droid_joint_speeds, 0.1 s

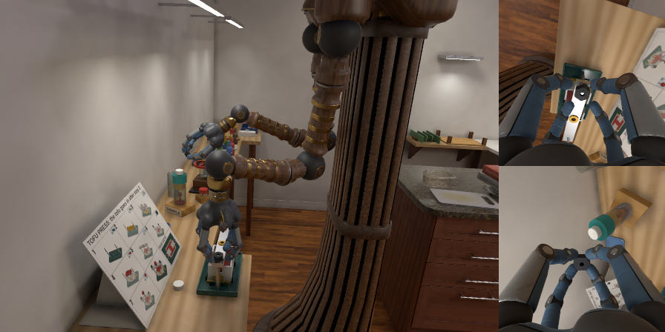R joints -4 -15 -7 127 1 -60 -115, 611 -117 1189, 76 19 -62, -44 85 -28, 28, tips 0 -23 178, 23 0 178, 0 24 178, -24 0 178. L joints -89 15 129 117 -12 -107 -167, 408 432 1051, 0 0 -100, 53 85 0, 54, tips 0 37 178, 37 0 179, 0 -37 179, -37 0 178. Torso joints 713. Base. Camera 293 1374 1659, 3 -94 -33, -100 -5 4

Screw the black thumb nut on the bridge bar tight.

[-0.15, -0.04, -0.10, 0.02, -0.01, -0.10, -0.12, 0.93, 0.000, 0.000, 0.000, 0.000, 0.000, 0.000, 0.000, 0.000, 0.000, 0.000, 0.000, 0.000, 0.06, -0.04, -0.05, 0.19, 0.06, -0.16, -0.03, 0.72, 0.000, 0.000, 0.000, 0.000, 0.000, 0.000, 0.000, 0.000, 0.000, 0.000, 0.000, 0.000, 0.000, 0.000, 0.000, 0.00]
